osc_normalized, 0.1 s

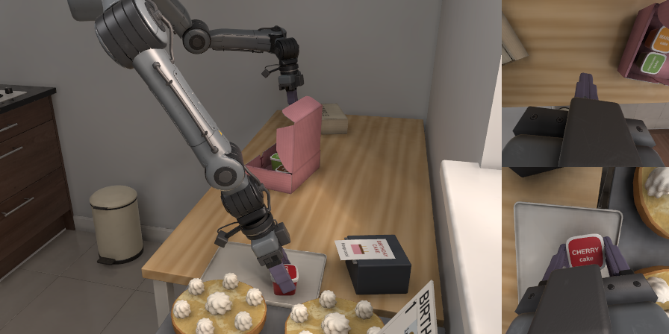R 331 -592 39, 41 -8 -91, -18 -98 0, 60. L 573 212 163, 12 -9 -99, -64 -77 0, 0. Base. Camera 110 -1399 648, 17 90 -39, 98 -19 -2

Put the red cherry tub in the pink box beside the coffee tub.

[0.000, 0.002, 0.011, 0.000, 0.000, 0.000, -0.25, 0.000, 0.000, 0.000, 0.000, 0.000, 0.000, 1.00, 0.000, 0.000, 0.000]
